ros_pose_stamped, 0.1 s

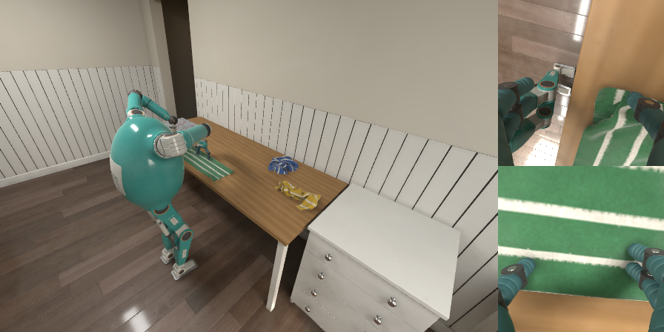R 441 169 817, 1 0 -100, -18 98 0, 101, tips 0 -60 145, 12 58 146, -12 58 147. L 282 383 857, -20 -4 -98, 96 18 -20, 101, tips 0 60 145, 12 -58 147, -12 -58 147. Base. Camera -386 -1138 1666, 62 59 -52, 71 -71 5
right_pose: {position: {x: 0.4415, y: 0.1688, z: 0.8168}, orientation: {x: -0.089, y: 0.996, z: 0.002, w: 0.003}}
right_gripper: {position: 0.1011}
right_thumb: {thumb_x: 0.0000, thumb_y: -0.0597, thumb_z: 0.1453}
right_index: {index_x: 0.0115, index_y: 0.0584, index_z: 0.1464}
right_middle: {middle_x: -0.0115, middle_y: 0.0585, middle_z: 0.1466}
left_pose: {position: {x: 0.2816, y: 0.3829, z: 0.8566}, orientation: {x: -0.636, y: -0.765, z: 0.080, w: 0.065}}
left_gripper: {position: 0.1007}
left_thumb: {thumb_x: 0.0000, thumb_y: 0.0595, thumb_z: 0.1455}
left_index: {index_x: 0.0115, index_y: -0.0583, index_z: 0.1466}
left_middle: {middle_x: -0.0115, middle_y: -0.0584, middle_z: 0.1468}
base: {forward: 0.0000, left: 0.0000, turn_left: 0.000}

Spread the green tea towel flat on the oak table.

right_pose: {position: {x: 0.4408, y: 0.1681, z: 0.8139}, orientation: {x: -0.089, y: 0.996, z: -0.005, w: 0.003}}
right_gripper: {position: 0.0995}
right_thumb: {thumb_x: 0.0000, thumb_y: -0.0595, thumb_z: 0.1459}
right_index: {index_x: 0.0115, index_y: 0.0577, index_z: 0.1469}
right_middle: {middle_x: -0.0115, middle_y: 0.0575, middle_z: 0.1474}
left_pose: {position: {x: 0.2757, y: 0.3737, z: 0.8508}, orientation: {x: -0.636, y: -0.765, z: 0.080, w: 0.065}}
left_gripper: {position: 0.1014}
left_thumb: {thumb_x: 0.0000, thumb_y: 0.0594, thumb_z: 0.1454}
left_index: {index_x: 0.0115, index_y: -0.0586, index_z: 0.1465}
left_middle: {middle_x: -0.0115, middle_y: -0.0588, middle_z: 0.1467}
base: {forward: 0.0000, left: 0.0001, turn_left: 0.000}
